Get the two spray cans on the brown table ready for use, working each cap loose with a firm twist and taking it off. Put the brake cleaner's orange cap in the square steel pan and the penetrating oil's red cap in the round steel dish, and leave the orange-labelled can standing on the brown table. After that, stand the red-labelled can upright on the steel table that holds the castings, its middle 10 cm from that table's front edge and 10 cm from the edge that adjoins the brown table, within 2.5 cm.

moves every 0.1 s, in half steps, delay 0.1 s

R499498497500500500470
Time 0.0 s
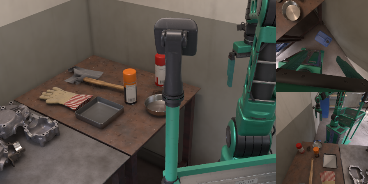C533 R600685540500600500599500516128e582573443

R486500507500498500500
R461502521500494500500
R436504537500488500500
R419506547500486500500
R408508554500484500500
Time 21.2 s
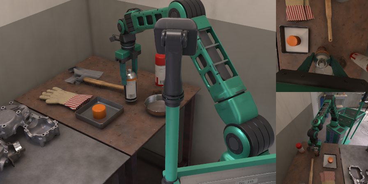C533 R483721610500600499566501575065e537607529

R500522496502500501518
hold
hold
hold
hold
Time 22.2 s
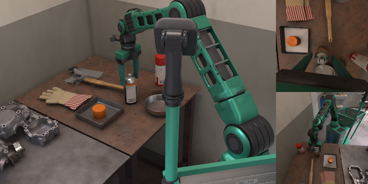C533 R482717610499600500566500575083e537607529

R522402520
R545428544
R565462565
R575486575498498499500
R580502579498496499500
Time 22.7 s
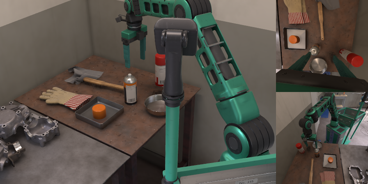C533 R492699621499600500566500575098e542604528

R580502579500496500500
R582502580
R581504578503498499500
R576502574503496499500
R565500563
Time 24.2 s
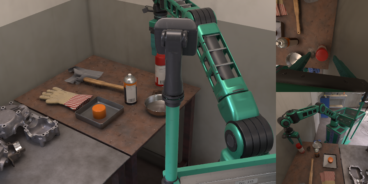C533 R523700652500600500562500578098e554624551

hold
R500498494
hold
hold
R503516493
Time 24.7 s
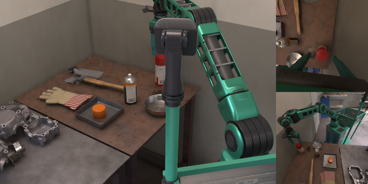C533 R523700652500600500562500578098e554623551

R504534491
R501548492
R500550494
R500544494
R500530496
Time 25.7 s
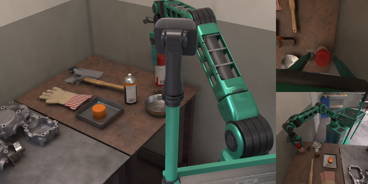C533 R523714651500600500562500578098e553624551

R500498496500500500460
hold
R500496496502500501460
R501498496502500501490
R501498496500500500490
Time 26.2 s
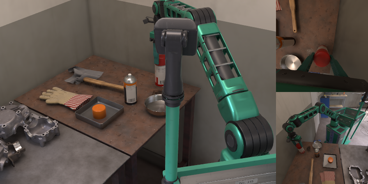C533 R523714651500600500562500578065e553623551

R501498498500500500490
hold
hold
hold
hold
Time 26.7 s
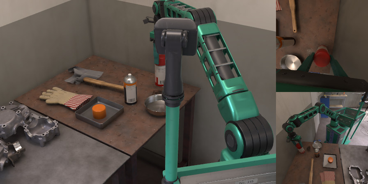C533 R523714651500600500562500578065e553624551

R500468496
R499440491
R492418471
R483422446
R472444418
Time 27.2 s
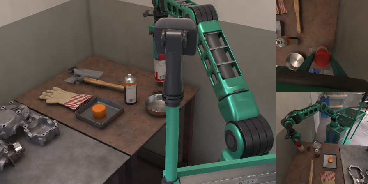C533 R522702647500600500562500578065e554620548

R467474400503500499500
R465490393503502497500
R466492392504502495500
R465494393504500495500
R465494393504500495500e487470452
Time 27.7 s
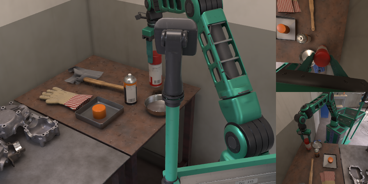C533 R512698619502600504563495578065e550596522

R467494394503502497500e492474456
R465494393503502497500e490478455
R461494392504502495500e487480456
R459494393504502495500e486484460
R453494397503500497500
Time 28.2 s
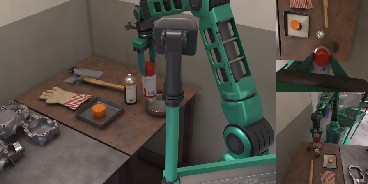C533 R504697594505600508564490576065e551587506

R448494399503500497500
R442496402504502495500
R441496405504502495500
R438496406505500498500
R436496406505500498500
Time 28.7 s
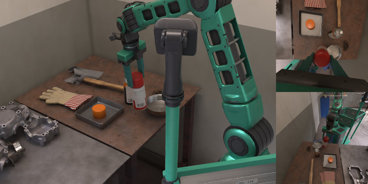C533 R490697569509599512564485575065e549582492

R435496403504502495500
R435496403504502495500
R438496408505500498500
R438498408505500498500
R439508409
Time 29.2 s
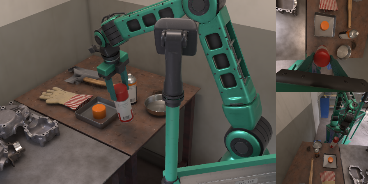C533 R473697545511598517564480574065e543581484

R445524416
R462550439
R478564468
R493558486
R499538493
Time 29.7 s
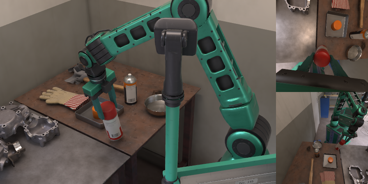C533 R462708529512598518564479574065e534585482

R500520496
R498508495
R494502489
R491500484
R490500483
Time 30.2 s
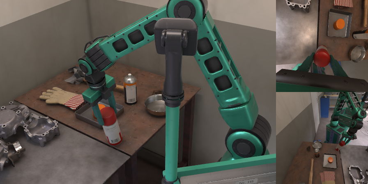C533 R462713528512598518564479574065e532586484

R491500486
R492500488
R493498486
hold
hold
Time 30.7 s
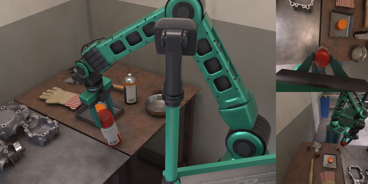C533 R460713525512598518564478573065e530587483

R499502497
hold
R499500497500498500500
R498498495499486497500
R497494492496474494500
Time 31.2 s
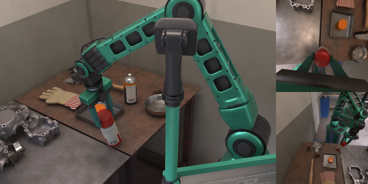C533 R459713525512598518561478576065e530587482

R497494492496466494500
R500496496496466494500
R503498499496468494500
R505498504496472494500
R507498505498476495500
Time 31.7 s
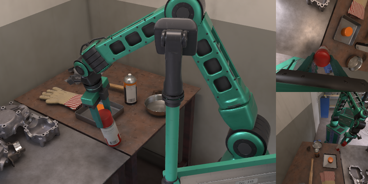C533 R459712525512598518538479590065e530587481

R505498504497482497500
R505498504499486497500
R504498506499488497500
R504500501
hold
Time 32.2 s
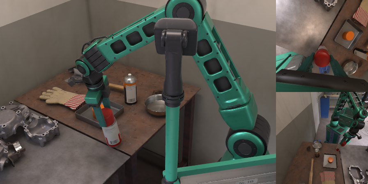C533 R460712526513598518523480595065e530586481

hold
hold
R506498507493500506500
R511498515487500510500
R517498522482500512500
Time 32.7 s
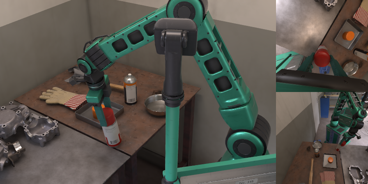C533 R461712528511598515524483596065e531586482

R517496522481500514500
R519492523482500512500
R515480517485500511500
R507462509
R506446507497500503500
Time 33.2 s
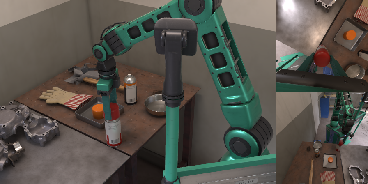C533 R466710533500600501525499597065e542583489

R522446522
R544458546
R560480565500502500500
R568496572500504500500
R574508579501506498500
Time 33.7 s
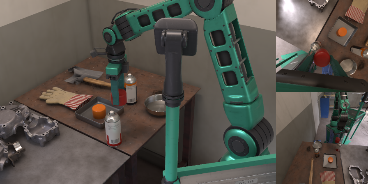C533 R475700544499600500525500597065e549580488

R574508579501506498500
R574508579500506500500
R573506581502506501500
R572506578
R574508579501504498500
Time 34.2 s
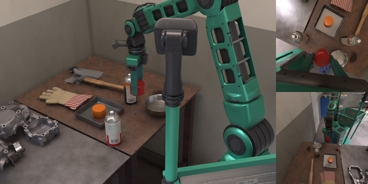C533 R494703566500600500530500595065e554581494

R572512578501506498500
R570520578
R566538572502504501500
R557558562502504501500
R542580545
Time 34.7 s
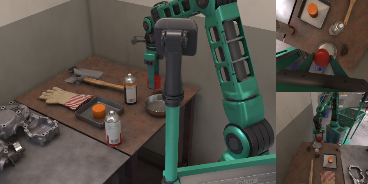C533 R512710586500600500534500594065e555584504

R529594531
R516598515
R505594504
R501578498
R499562497
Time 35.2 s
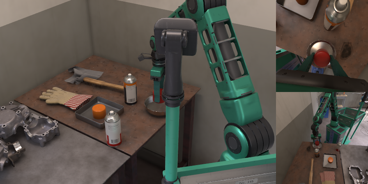C533 R518734592500600500534500594065e551593518

R499540497
R499522497500500500518
R501508498
hold
hold
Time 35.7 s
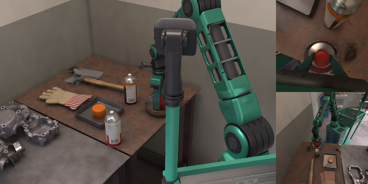C533 R518743592500600500534500594065e548597523

hold
hold
hold
hold
R499466497
R499434497500500500515
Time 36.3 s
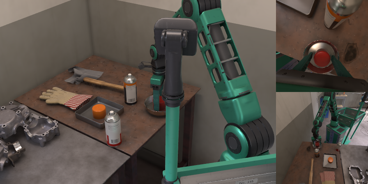C533 R517741592500600500534500594083e549596522

R500404496
R499396493
R486390481
R470394467
R452414447
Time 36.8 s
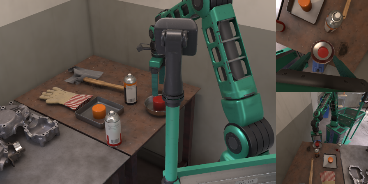C533 R515717590500600500534500594098e554588511

R439436431
R431458421
R426472416
R423486413
R423494413
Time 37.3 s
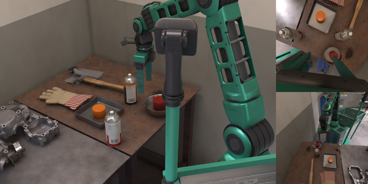C533 R497704569500600500534500594098e554582496

R421498412
R421500412
R422500411
R425500414
R429500420
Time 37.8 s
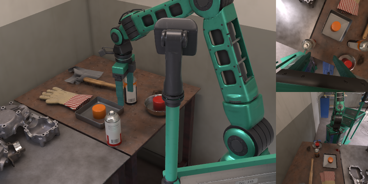C533 R476704546500600500534500594098e549581490

R436498429
R452498447
R468500461
R486500481
hold
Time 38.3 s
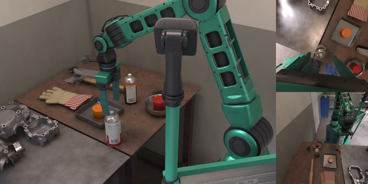C533 R465704534500600500534500594098e545582488

hold
hold
hold
hold
R500516496
R501536492
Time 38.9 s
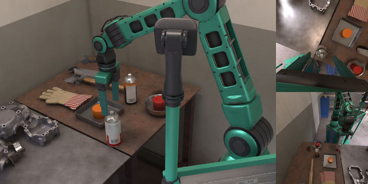C533 R465704534500600500534500594098e544582488

R503552493
R502556494
R501560496
R501556496
R501550498
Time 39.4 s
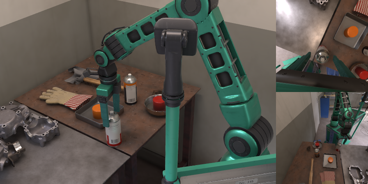C533 R465720533500600500534500594098e538586493

R501536498
R501518498
hold
R499498497
R499498497502500501460
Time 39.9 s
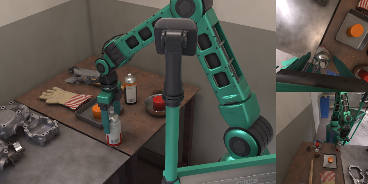C533 R465726533500600500534500594098e536588495

R499498497500500500460
R501498498500500500460
hold
R501498498500500500460
R499498497500500500490
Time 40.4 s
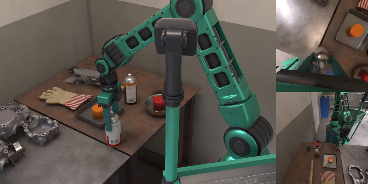C533 R465726533500600500534500594065e536588495

R499498497502500501490
R499498497502500501490
R501498498
hold
hold
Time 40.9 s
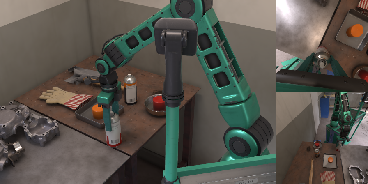C533 R465726533500600500534500594065e536588495

hold
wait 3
R493476486
R482456469
R464456440
R451472418
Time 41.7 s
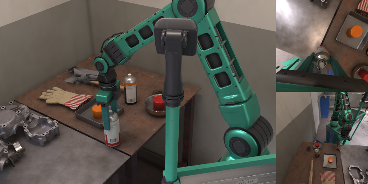C533 R463720529500600501534500594065e537586491

R444484404
R445496407
R452516421
R465532441
R482532469
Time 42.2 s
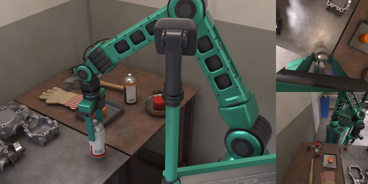C533 R450719508500600501534499594065e531587487

R494526487500500500518
R499514497
hold
hold
hold
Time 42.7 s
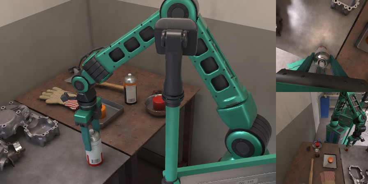C533 R448725504500600501534499594077e527590487

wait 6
R501500498
hold
hold
hold
R501472498500500500540
